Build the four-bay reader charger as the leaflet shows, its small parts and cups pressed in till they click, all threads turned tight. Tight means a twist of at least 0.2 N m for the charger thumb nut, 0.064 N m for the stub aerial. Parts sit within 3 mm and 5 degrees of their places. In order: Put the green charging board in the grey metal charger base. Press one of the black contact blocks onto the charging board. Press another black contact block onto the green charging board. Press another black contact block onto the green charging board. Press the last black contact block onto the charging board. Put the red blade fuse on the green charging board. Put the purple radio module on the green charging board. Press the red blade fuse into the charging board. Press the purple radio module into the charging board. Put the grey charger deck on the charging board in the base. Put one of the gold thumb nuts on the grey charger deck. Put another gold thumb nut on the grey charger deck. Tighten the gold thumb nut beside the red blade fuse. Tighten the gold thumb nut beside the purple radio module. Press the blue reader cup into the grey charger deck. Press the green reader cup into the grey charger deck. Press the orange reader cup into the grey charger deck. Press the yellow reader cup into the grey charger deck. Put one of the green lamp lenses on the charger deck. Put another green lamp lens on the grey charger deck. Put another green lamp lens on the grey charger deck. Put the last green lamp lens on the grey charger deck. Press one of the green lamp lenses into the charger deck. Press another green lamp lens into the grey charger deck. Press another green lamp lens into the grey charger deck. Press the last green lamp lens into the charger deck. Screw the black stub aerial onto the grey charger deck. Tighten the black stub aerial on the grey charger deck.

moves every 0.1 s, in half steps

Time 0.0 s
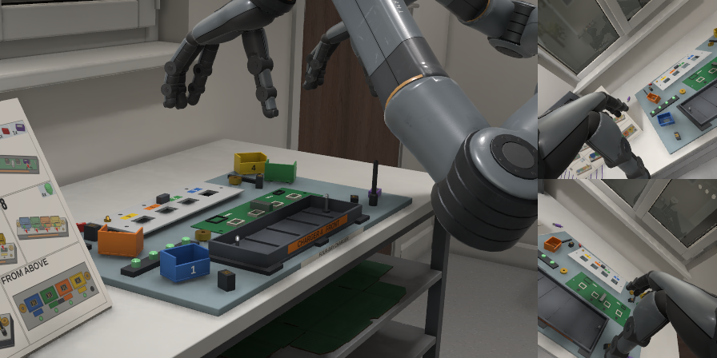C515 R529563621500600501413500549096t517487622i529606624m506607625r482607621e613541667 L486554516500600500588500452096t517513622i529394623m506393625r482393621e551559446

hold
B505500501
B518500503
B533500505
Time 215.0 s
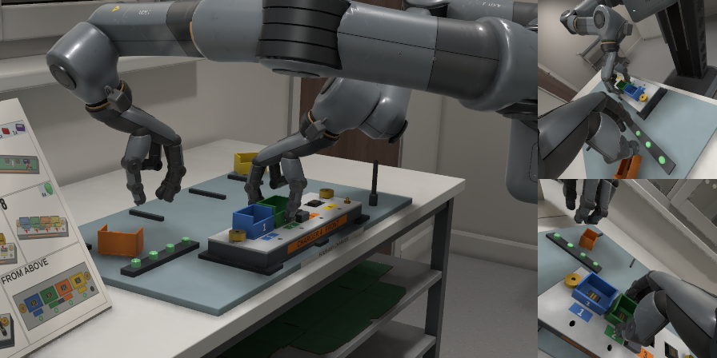C515 R502608589498600500414498552033t516520623i526569624m506569624r486543556e568535652 L458595556500600499425499434026t517475624i525432625m506432625r487460566e506530493

hold
hold
hold
hold
R498502499t503523495i499490498m500491497 L496502500500498500500t500503500i500496500m500496500
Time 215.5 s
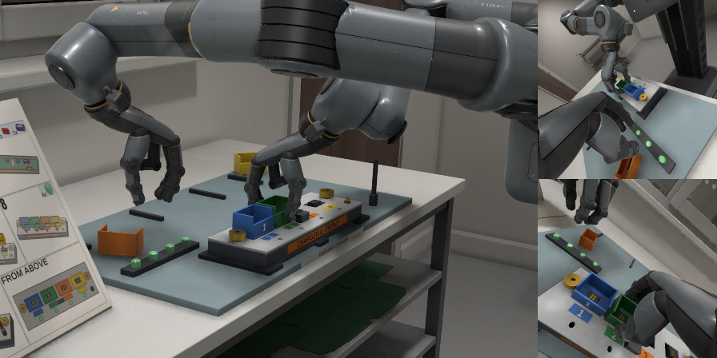C515 R502608589497600500414498552033t515519623i525568624m506569624r486543556e568535652 L458595556500600499425499434026t517475624i525432625m506432625r487460566e506530493

R498498499t501505499i500498499m500498499 L494502504500492500500t500509500i501491500m500491500
R496498499t500499500i500501500m500501500 L486502510500480500500t500512500i501488500m500488500
R498496499t500499500i500501500m500501500 L478502518500466500500
R498490499t500499500i500502500m500502500 L469504525500452500500
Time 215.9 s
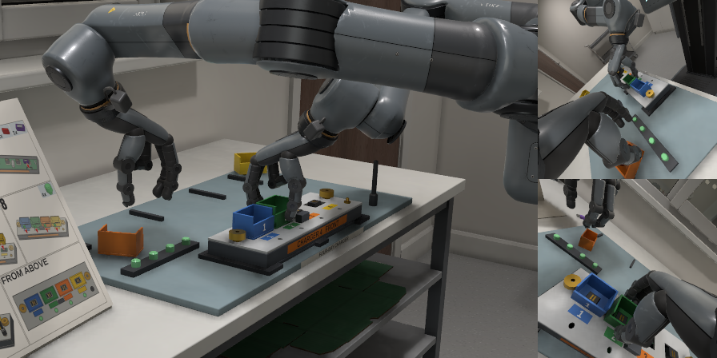C515 R501608589498600500414498551037t515516623i526570624m506570624r486543556e568535652 L455595558500600499436499423049t517486624i527421625m506420625r487460566e506530493

R500482500t500499500i500503500m500503500 L463512529502442501500e501494496
R502468501t501496500i501507500m500507500r500499502 L463526529502442501500
R500456504t501497500r500499505 L468536529502446501500
R498460516501502498500t501500500r500499505e510476508 L477542521502458501500
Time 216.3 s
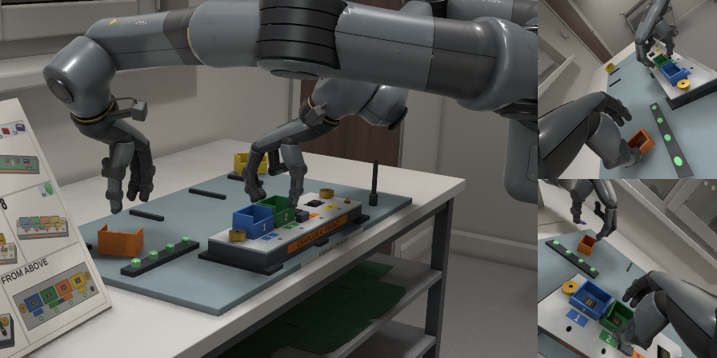C515 R501601590497600500414498551047t516513623i526576624m506576624r487542559e569532653 L447600564500600499473500404052t517487624i527419625m506419625r487460566e506530493

R498474533501506498500t501501500i500503500m500503500r500499505e516478515 L484540513502472501500
R494486562500512500500t501499500i500504500m500504500r500499505e526488527 L491526507500486500500
R489496586500516500500t500499500r500499504e536496539 L497514503499494502500
R487500602498518499500t500499500r500499503e539498538
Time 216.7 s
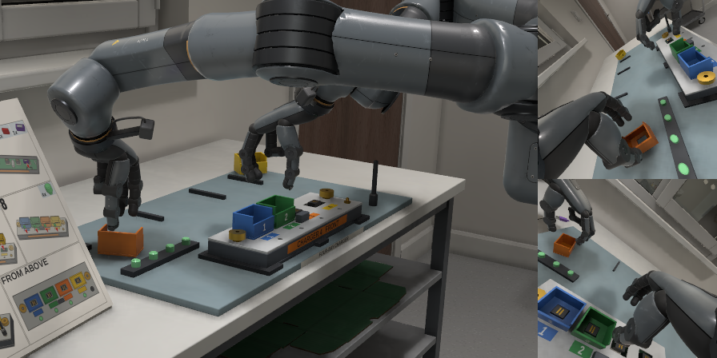C515 R500598602498600500419498558051t517513623i527580624m506580624r487541565e575529659 L445606566500600500487500401052t517487624i527419625m506419625r487460566e506532493

R489502609498520499500e543500540
R487502613500522500500e540500534
R487500613500522500500e538498529
R487500615500520500500e537502527
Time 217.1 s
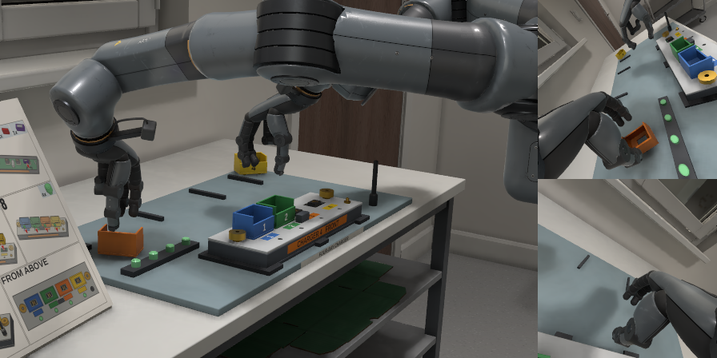C515 R498598627498600499429499570052t517513623i527581624m506581624r487540567e584528667 L445606566500600500487500401052t517487624i527419625m506419625r487460566e506531493

R486500612500520500500e534504523
R486500612500522500500e526500516
R486498610500520500500e521498512 L500500500
R488500611502520501500
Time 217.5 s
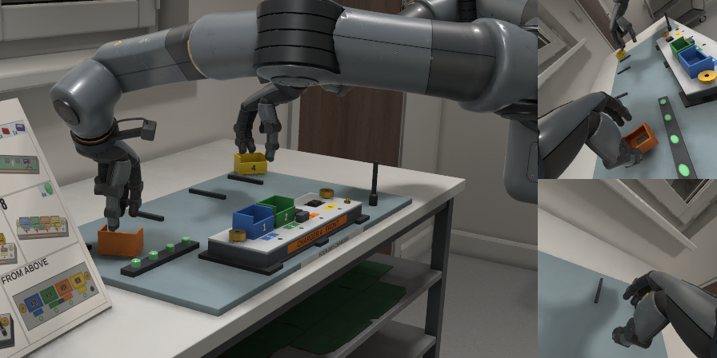C515 R495598652498600499441500581052t517513623i527581624m506581624r487540567e591529671 L445606566500600500487500401052t517487624i527419625m506419625r487460566e506531493

R487500613502520501500
R487500615500522500500
R486502612500522500500e500504500
R487512604500520500500
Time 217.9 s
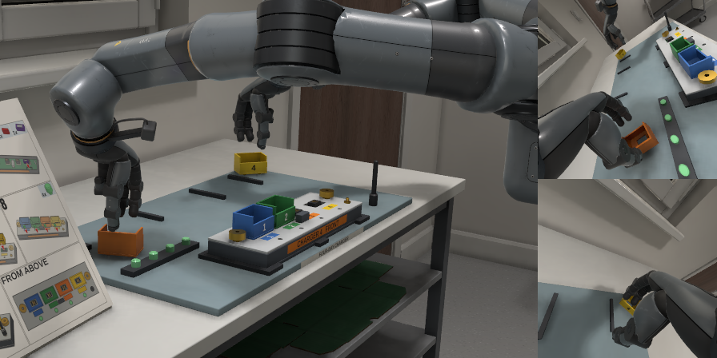C515 R492598677499600499455500589052t517513623i527581624m506581624r487540567e592530672 L445606567500600500487500401052t517487624i527419625m506419625r487460566e506532493

R489520596500518500500
R491532576502514501500
R494536551502510501500
R496528526
